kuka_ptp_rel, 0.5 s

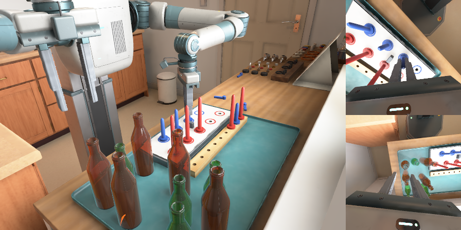R joints 104 66 -79 117 -74 108 -111, 485 -382 313, 0 0 -100, 26 97 0, 50. L joints 83 28 -95 127 -100 87 -30, 440 77 76, 0 0 -100, -77 64 0, 13. Torso joints 713. Base. Camera 909 -606 498, -55 69 -47, 80 60 -5

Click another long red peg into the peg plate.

R: PTP_REL {A1 -0.02, A2 -0.08, A3 -0.03, A4 -0.08, A5 -0.03, A6 0.00, A7 0.00}
L: PTP_REL {A1 0.20, A2 0.10, A3 0.08, A4 0.32, A5 -0.02, A6 0.11, A7 0.07}
L: GRIP(36.0)
